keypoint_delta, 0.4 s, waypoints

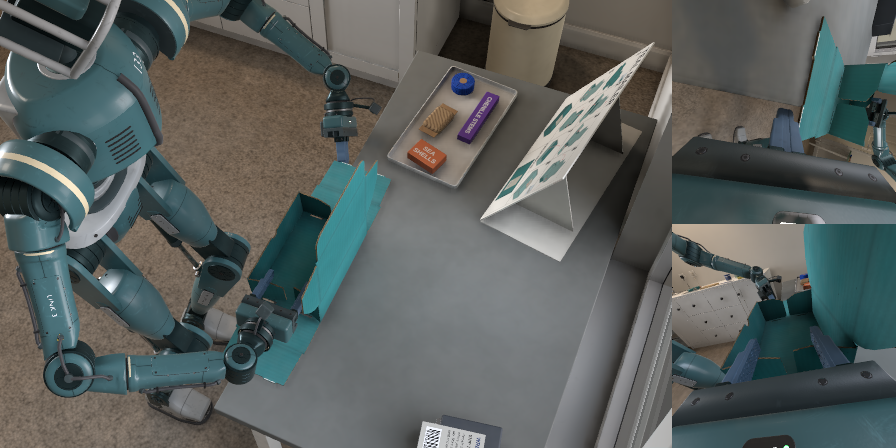R -178 1463 841, 39 16 91, 92 0 -39, 71. L -67 1559 1201, 5 61 -79, -29 -75 -60, 0. Base. Camera 2322, -5 83 56, 100 5 0

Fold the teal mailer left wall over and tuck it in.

R500509500498502502505506497 L498502494500499501500499501 B500500500
